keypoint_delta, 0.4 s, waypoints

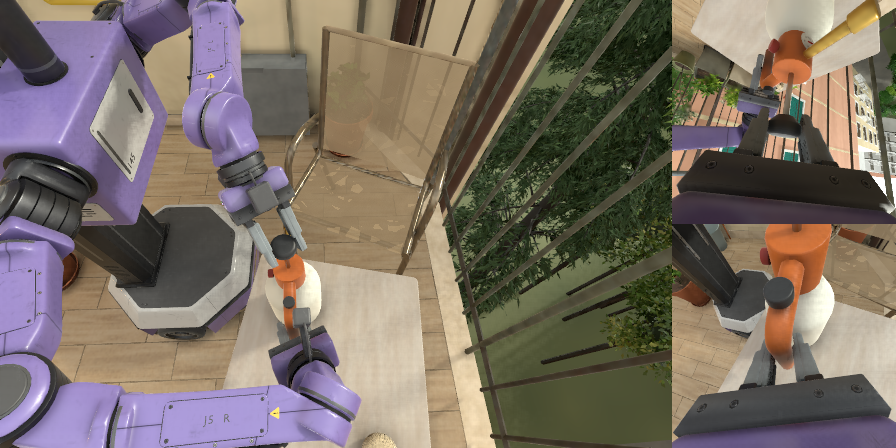R -63 626 144, -30 71 64, 91 0 42, 26. L -67 478 229, 40 71 -58, 82 0 57, 40. Camera 1356, 2 86 50, 100 -3 0

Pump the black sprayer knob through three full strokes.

R500500500523501512476500490 L499543500467501478533501523
